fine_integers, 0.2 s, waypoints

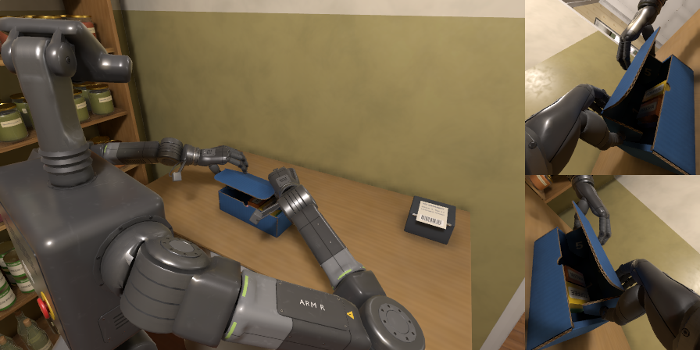R 508 -48 987, 59 31 -75, 31 77 56, 46, tips 15 17 124, 21 78 125, 4 78 125, -12 79 121, -28 80 109. L 498 131 985, 59 -28 -76, -43 68 -59, 47, tips 15 -16 124, 21 -78 125, 4 -78 125, -12 -79 121, -27 -81 109. Base. Camera -101 -500 1469, 66 57 -49, 66 -75 1
50836,-4757,98654,6481,24490,6496,4638,1543,1653,12441,2080,7827,12532,406,7755,12477,-1225,7853,12146,-2776,8000,10929,49822,13094,98458,-8579,24074,-6662,4656,1520,-1634,12450,2126,-7796,12525,399,-7784,12516,-1205,-7881,12147,-2728,-8053,10926,0,0,0

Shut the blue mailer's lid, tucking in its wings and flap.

50892,-4688,98611,6484,24496,6495,4352,1658,1825,12421,2086,7804,12527,409,7760,12473,-1221,7865,12145,-2766,8064,10921,50334,14058,97663,-10578,24353,-8810,4564,1580,-1758,12446,2176,-7701,12522,430,-7797,12518,-1210,-7884,12142,-2722,-8038,10927,32,9,0
